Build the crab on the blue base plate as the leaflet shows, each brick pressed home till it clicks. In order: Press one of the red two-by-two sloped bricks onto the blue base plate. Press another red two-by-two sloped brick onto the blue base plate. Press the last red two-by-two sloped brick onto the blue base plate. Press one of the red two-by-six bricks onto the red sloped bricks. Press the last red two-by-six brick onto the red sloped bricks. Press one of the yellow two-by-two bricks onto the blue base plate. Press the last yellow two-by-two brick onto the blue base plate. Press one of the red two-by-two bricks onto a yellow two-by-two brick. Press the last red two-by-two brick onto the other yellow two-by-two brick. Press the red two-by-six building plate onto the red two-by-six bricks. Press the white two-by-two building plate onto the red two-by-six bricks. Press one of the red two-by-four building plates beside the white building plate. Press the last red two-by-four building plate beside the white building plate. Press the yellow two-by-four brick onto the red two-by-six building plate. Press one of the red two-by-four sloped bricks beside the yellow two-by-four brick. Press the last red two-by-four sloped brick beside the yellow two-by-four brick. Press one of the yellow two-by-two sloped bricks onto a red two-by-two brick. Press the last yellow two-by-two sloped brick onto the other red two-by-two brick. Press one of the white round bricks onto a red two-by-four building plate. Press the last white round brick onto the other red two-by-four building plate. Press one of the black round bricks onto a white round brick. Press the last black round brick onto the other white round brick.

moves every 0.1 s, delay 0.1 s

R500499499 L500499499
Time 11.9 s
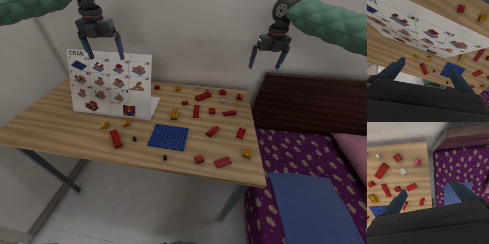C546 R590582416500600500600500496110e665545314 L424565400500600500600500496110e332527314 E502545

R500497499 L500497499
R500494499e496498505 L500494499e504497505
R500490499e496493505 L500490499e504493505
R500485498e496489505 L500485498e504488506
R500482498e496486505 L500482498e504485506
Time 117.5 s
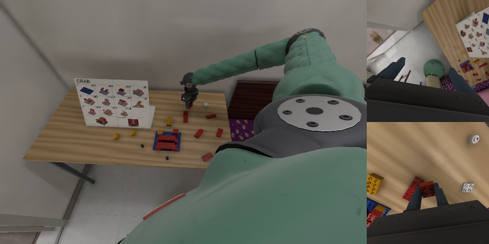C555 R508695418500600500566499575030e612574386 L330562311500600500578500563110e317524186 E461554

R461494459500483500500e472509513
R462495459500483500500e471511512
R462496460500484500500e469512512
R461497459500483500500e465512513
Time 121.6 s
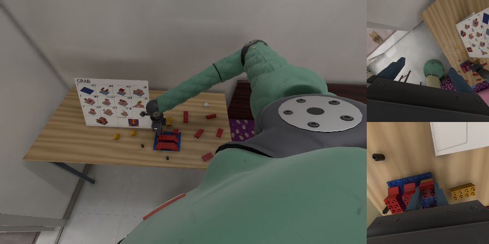C555 R465700373500600500506500600030e575589397 L330562311500600500578500563110e318524186 E461554

R501499499500500500510
hold
hold
R501499500
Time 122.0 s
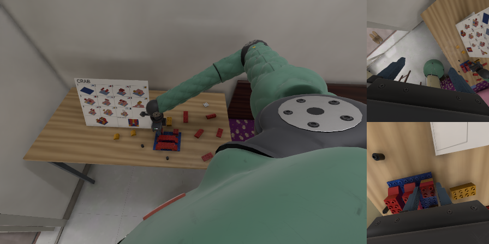C555 R465700373500600500506500600040e575589397 L330562311500600500578500563110e318524186 E461554

R501497500
R501490500
R501480500
R503467501500502500500e504484504
R506460503500506500500
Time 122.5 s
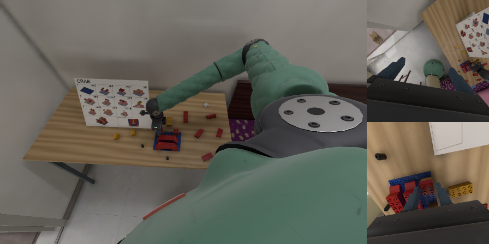C555 R465697374500600500506500600040e577587397 L330562311500600500578500563110e318524186 E461554

R515471512500516500500
R524490519500526500500
R530502524500532500500
R531506526500534500500
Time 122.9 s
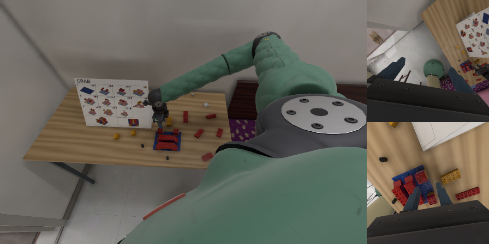C555 R470686378500600500527500596040e586581397 L330562311500600500578500563110e318524186 E461554

R531508524500533500500e522498492
R530508524500532500500e519497493
R530509524500532500500e519499492
R529510524500532500500e517501492
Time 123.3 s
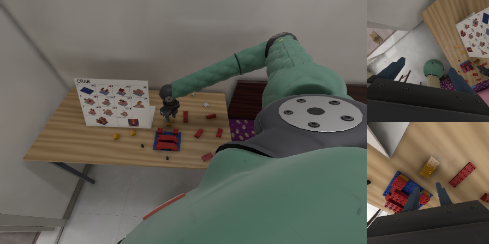C555 R483689389500600500569500572040e597580392 L330562311500600500578500563110e317524186 E461554

R529510524501532500500e514500493
R529511523501532500500
R529511523500531500500
R527509521500528500500
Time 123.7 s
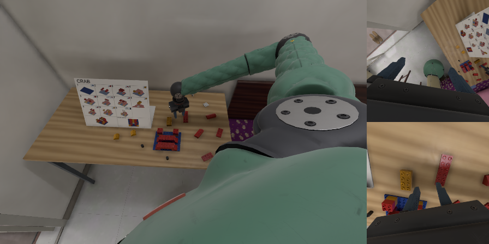C555 R495694399500600500595500533040e606579388 L330562311500600500578500563110e317524186 E461554

R519506516501521500500
R512504509501513500500
R506502504500507500500
hold
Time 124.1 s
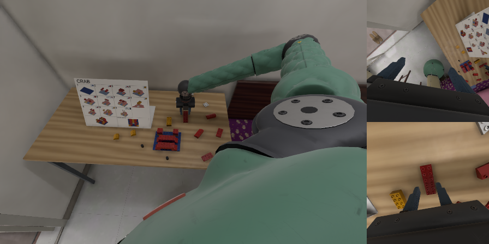C555 R503698406500600500600500501040e611579385 L330562311500600500578500563110e317524186 E461554

hold
hold
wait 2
R499497498
hold
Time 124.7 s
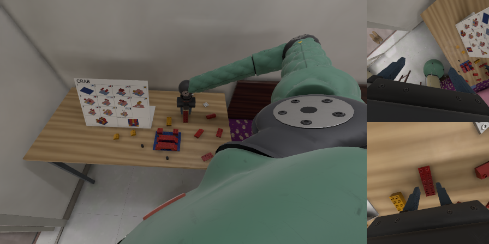C555 R504698407500600500600500499040e611579385 L330562311500600500578500563110e317524186 E461554

hold
hold
R500504499
R500509499
R500516499
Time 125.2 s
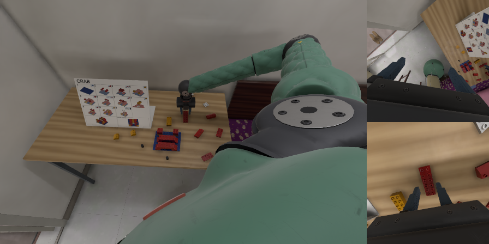C555 R503698407500600500600500499040e611579385 L330562311500600500578500563110e317524186 E461554

R501519499
R501517499e488509504
R500510499e489506504
R500504499
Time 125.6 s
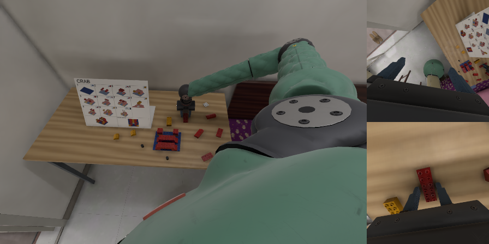C555 R504706407500600499600500499040e608582386 L330562311500600500578500563110e317524186 E461554

hold
hold
hold
R500498500500500500460
hold
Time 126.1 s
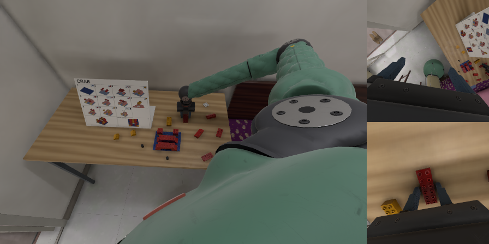C555 R504708407500600500600500499040e608583386 L330562311500600500578500563110e317524186 E461554

R500498499
hold
hold
hold
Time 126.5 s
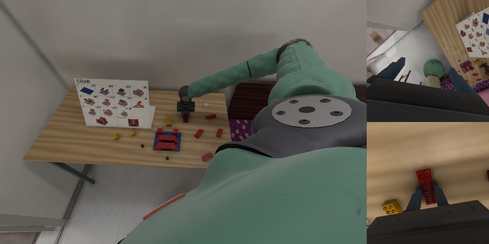C555 R504707407500600499600500499030e608583386 L330562311500600500578500563110e317524186 E461554

R500497498
R498491495500497500500
R495483490501493500500
R490476478501484500500
R484474465500475500500
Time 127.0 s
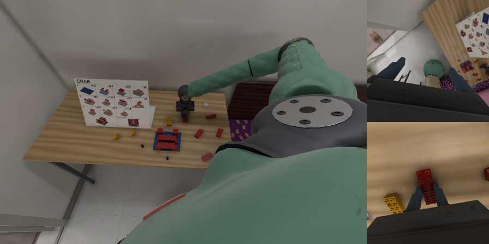C555 R502703404500600500600500506030e608582386 L330562311500600500578500563110e317524186 E461554

R479476457499469500500
R478480455499467500500e483501509
R478483454500466500500e480502510
R478486455500467500500e477505510
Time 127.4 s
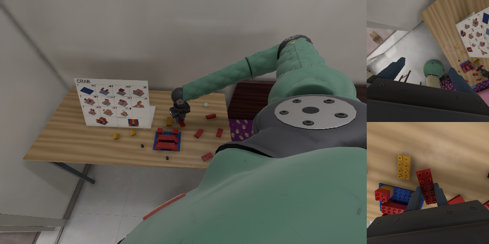C555 R494694387500600500587500550030e607580388 L330562311500600500578500563110e317524186 E461554

R479488454500467499500e474508510
R478490454500466500500e471508511
R478492454500466500500
R479495455500467500500
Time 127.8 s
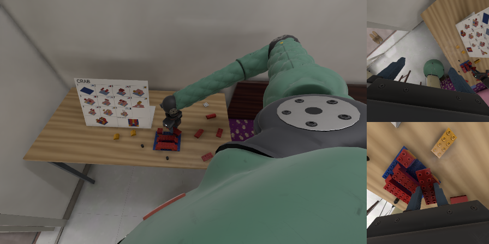C555 R484690368500600500553500585030e598582391 L330562311500600500578500563110e317524186 E461554

R479500456499468500500
R482504461499471500500
R487507472500480500500e470510507
R493509483500489500500
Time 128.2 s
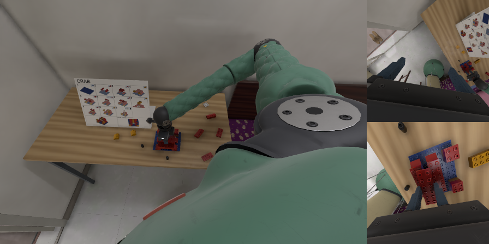C555 R476690351500600500512500599030e586587395 L330562311500600500578500563110e318524186 E461554

R498506493500495500500
hold
hold
hold
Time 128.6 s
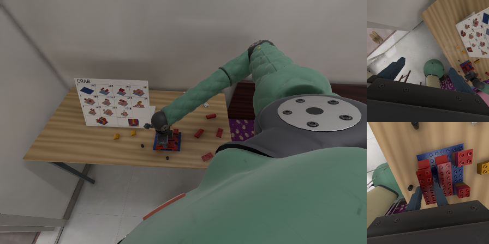C555 R475693349500600500505500600030e581589396 L330562311500600500578500563110e318524186 E461554

hold
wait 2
R501500501
hold
hold
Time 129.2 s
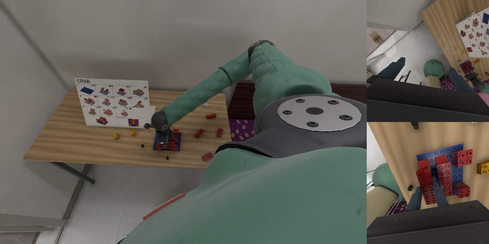C555 R475693349500600500505500600030e581589396 L330562311500600500578500563110e318524186 E461554

hold
R501503498
R502507498
R502506499
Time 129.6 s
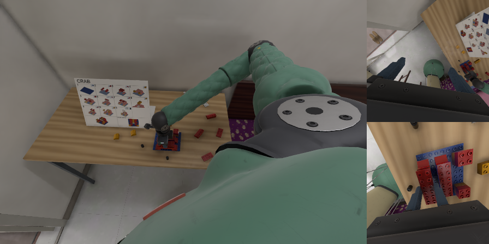C555 R475694349500600500505500600030e581589396 L330562311500600500578500563110e318524186 E461554

R501502501
R500500501
R499500500
hold
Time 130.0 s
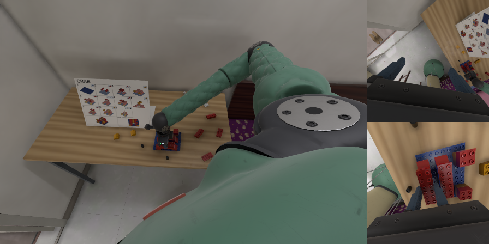C555 R475695349500600500505500600030e581590396 L330562311500600500578500563110e318524186 E461554

R500500498
R501501499
R502504499
R502508500
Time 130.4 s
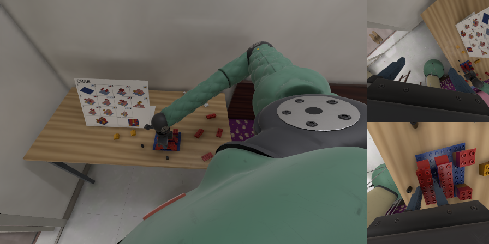C555 R475695349500600500505500600030e580590396 L330562311500600500578500563110e318524186 E461554

R502513500
R502514500
R502511500
R502505500
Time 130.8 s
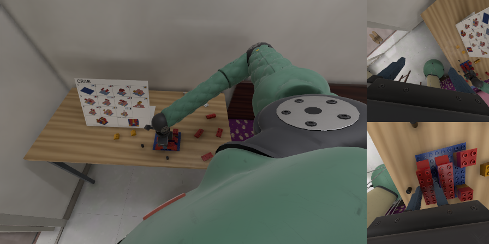C555 R475697350500600500505500600031e580591396 L330562311500600500578500563110e317524187 E461554

R502500500
R502499499
R502499499
hold
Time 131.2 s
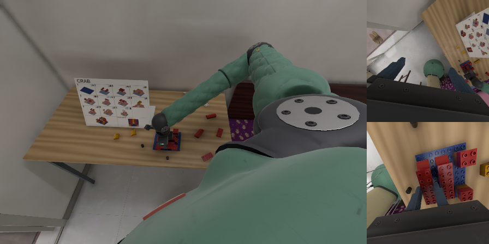C555 R475696349500600500505500600030e581591395 L330562311500600500578500563110e318524186 E461554

hold
hold
hold
R501499500500500500510
hold
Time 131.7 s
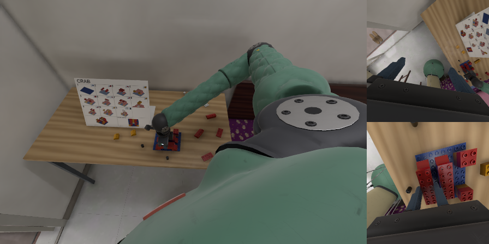C555 R475696349500600500505500600030e581591395 L330562311500600500578500563110e318524186 E461554

hold
hold
R501497499
R501489499
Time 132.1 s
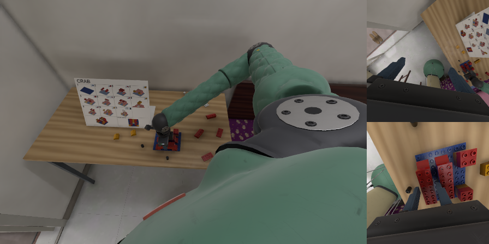C555 R475696349500600500505500600040e581591395 L330562311500600500578500563110e318524186 E461554

R503482503e501489503
R513480517500497500500
R525483531500493500500
R534489541500491500500
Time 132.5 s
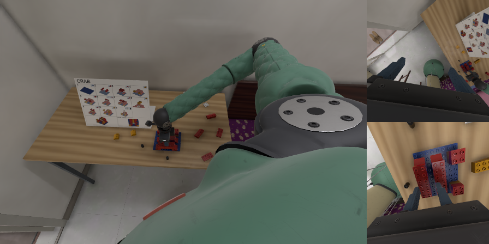C555 R479690354500600500502500600040e585586396 L330562311500600500578500563110e318524186 E461554

R535496544500491500500
R535500544500491500500e531480491
R534502544500491500500e528481491
R534503545500491500500e527484490
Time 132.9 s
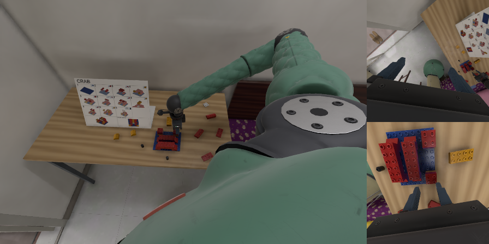C555 R493689372500600500489500599040e601576391 L330562311500600500578500563110e317524186 E461554

R534504543500491500500e523488490
R535504544500491500500e522489490
R534503543501491500500e516490492
R535504545501491500500
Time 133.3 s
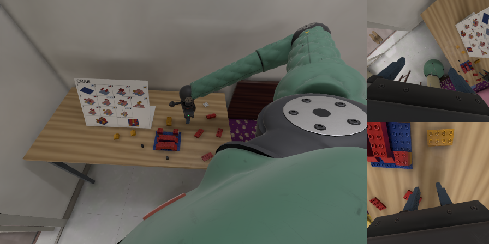C555 R507691391500600499476501597040e613569386 L330562311500600500578500563110e317524186 E461554

R534505544500491500500
R534506543500491500500
R534506543501491500500
R533505542501491500500
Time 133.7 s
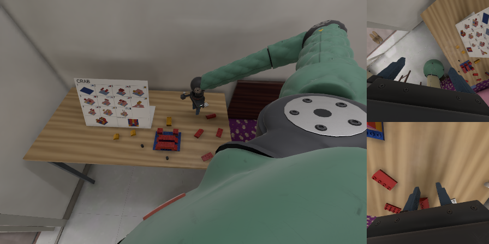C555 R521693409500600499463500593040e621566382 L330562311500600500578500563110e317524186 E461554

R534505543501491500500
R533506541500491500500e497500502
R529505537500492500500e496499503
R522503529501494499500e494502504
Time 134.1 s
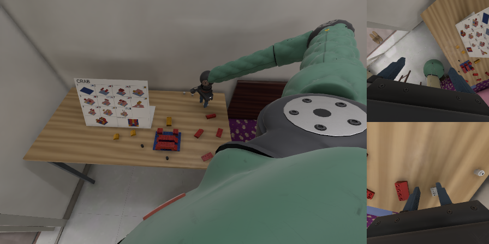C555 R535697427499600499451500587040e624565379 L330562311500600500578500563110e317524186 E461554

R514502518501496499500e494503504
R506500507e494502504
hold
hold
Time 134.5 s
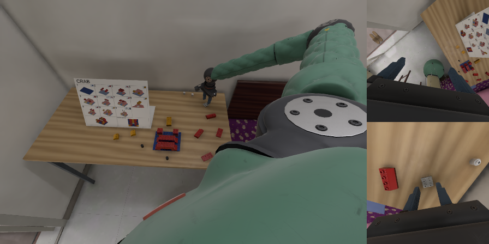C555 R540698434500600500447500585040e624564379 L330562311500600500578500563110e317524185 E461554

hold
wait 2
R499498498
R499497498
hold
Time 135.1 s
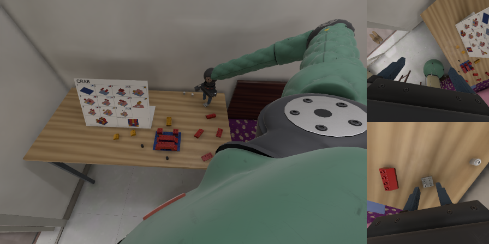C555 R540698434500600500447500585040e624564379 L330562311500600500578500563110e317524186 E461554

hold
hold
R500503499
R500509498
R500516498
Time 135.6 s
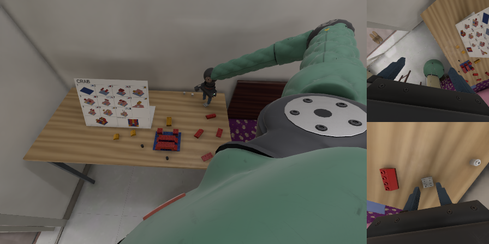C555 R540698434500600500447500585040e624565380 L330562311500600500578500563110e317524186 E461554

R500519498500501500500
R500516499
R500509499
R501503499
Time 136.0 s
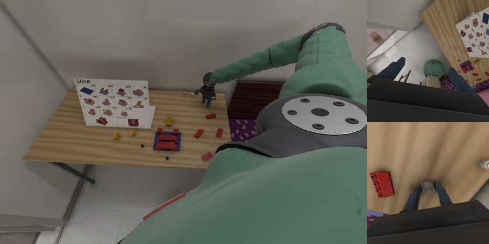C555 R540706434500600500448500585040e621568381 L330562311500600500578500563110e317524186 E461554

hold
hold
hold
R499498499500500500460
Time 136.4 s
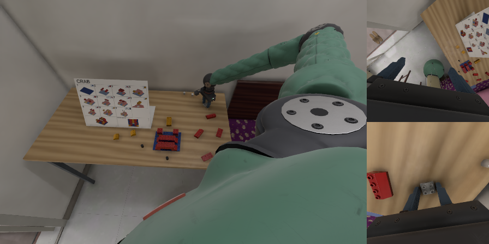C555 R540707434500600500448500585040e620568381 L330562311500600500578500563110e317524186 E461554

hold
hold
hold
R500497498
R496492494501501500500
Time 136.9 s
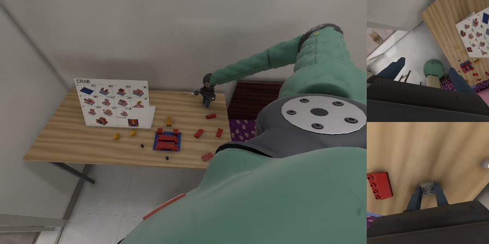C555 R540707434500600500448500585030e620568382 L330562311500600500578500563110e317524186 E461554

R491485488501502500500
R480481477500505500500
R471481466499508500500e493499505
R466484460500509500500e490500507
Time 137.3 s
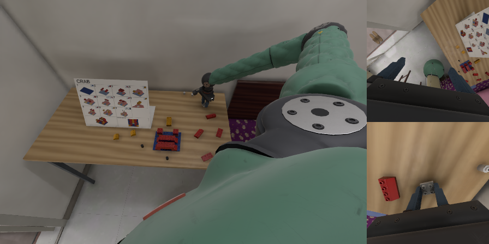C555 R536703429500600500451500587030e622567381 L330562311500600500578500563110e317524185 E461554

R464486458500510500500e488502508
R464489457500510500500e485506509
R463490457500510500500e481508511
R464492458499509500500e479509512
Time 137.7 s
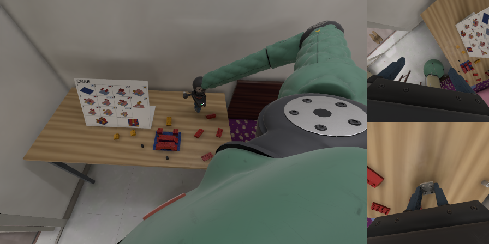C555 R521697412500600501464499593030e619567383 L330562311500600500578500563110e317524186 E461554

R464492457499509500500e477509513
R463492456500510500500
R464493457500510500500 L500499498
R464494458500510500500
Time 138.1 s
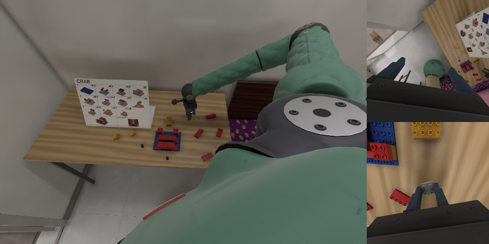C555 R506694395500600500477500597030e612570387 L330562311500600500578500563110e317524186 E461554

R463494458500510500500
R464495457500510500500e462517514
R464496458500509500500e461516514
R464497459500509501500e460518512
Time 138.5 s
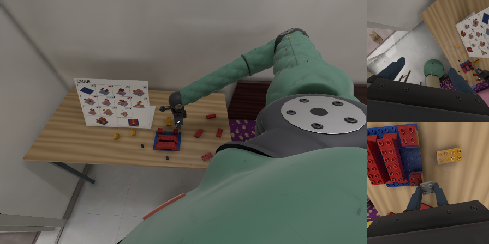C555 R491693377501600500492500600030e600576392 L330562311500600500578500563110e317524186 E461554

R468498462500508500500e462519510
R478500473500506500500e470515507
R486501482499504500500
R494500491
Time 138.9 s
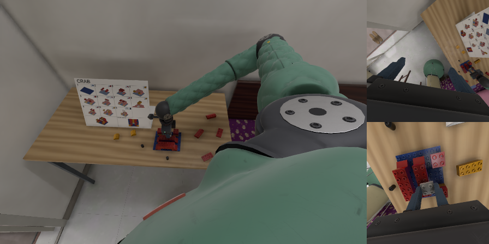C555 R478692363501600500503500600030e587583396 L330562311500600500578500563110e318524186 E461554

R499499497500501501500
hold
hold
hold
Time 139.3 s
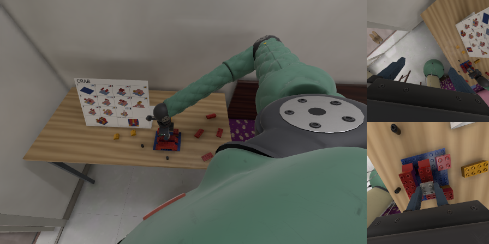C555 R476692360500600500506500600030e585584396 L330562311500600500578500563110e318524186 E461554

hold
R501499500
hold
R501499500
R501499500
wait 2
R501504499
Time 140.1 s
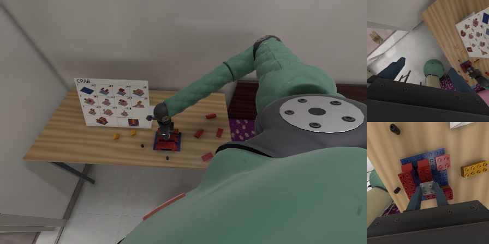C555 R476693361500600500506500600030e585584396 L330562311500600500578500563110e318524186 E461554

R501508499
R501507500
R501502501
R500500501
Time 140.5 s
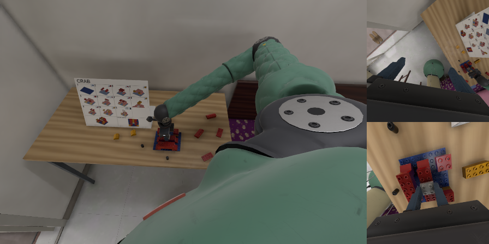C555 R476695361500600500506500600030e585585396 L330562311500600500578500563110e318524186 E461554

hold
R499500499
R500500498
R501502498
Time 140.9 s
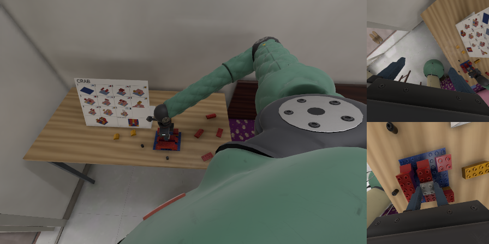C555 R476695361500600500506500600030e584585396 L330562311500600500578500563110e318524186 E461554

R502504499
R502506499
R502509499
hold
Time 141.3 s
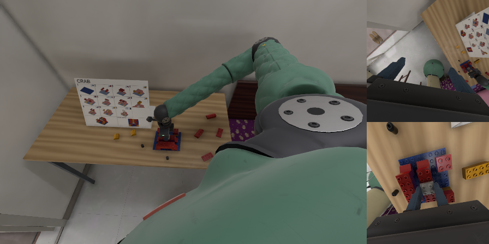C555 R476696361499600500506500600030e584586396 L330562311500600500578500563110e318524186 E461554

hold
R502503499
R502501499
R502500499
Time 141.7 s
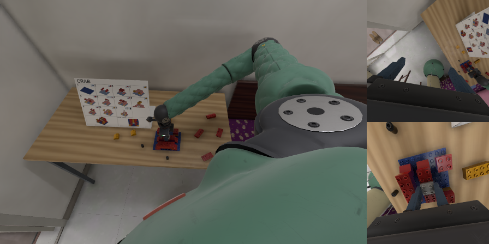C555 R476696361500600500506500600030e584586396 L330562311500600500578500563110e318524186 E461554

hold
hold
R502500499500500499510
hold
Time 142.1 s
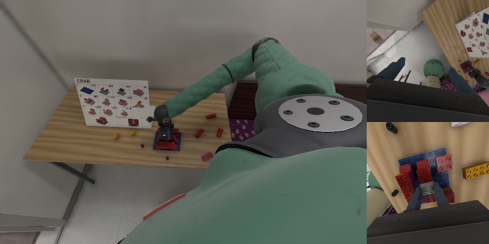C555 R476696361500600500506500600030e585586395 L330562311500600500578500563110e318524186 E461554

R501500499
hold
R500494499
R501484499
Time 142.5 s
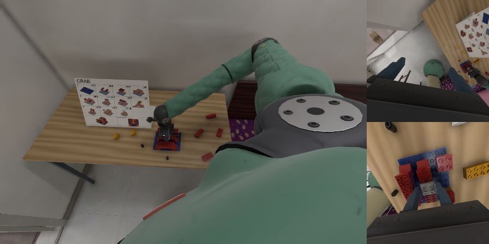C555 R476696361500600500506500600040e584586396 L330562311500600500578500563110e318524186 E461554

R509480496500505500500
R524483490500512500500e520492495
R535489485500517500500e529493491
R539495482500519500500e532495489
